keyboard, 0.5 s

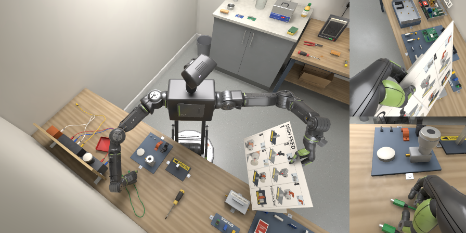R -388 1342 370, -37 88 30, 87 20 45, 14, tips 17 27 106, 17 67 108, 7 43 74, -10 40 66, -22 39 60. L 528 961 318, -67 72 -18, -68 -50 53, 0, tips 22 -46 121, 23 -59 124, 6 -52 122, -10 -43 56, -22 -42 51. Base. Camera 1364, -5 85 53, 100 5 0

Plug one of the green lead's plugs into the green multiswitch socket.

R> a4 f24 w12 L> w1
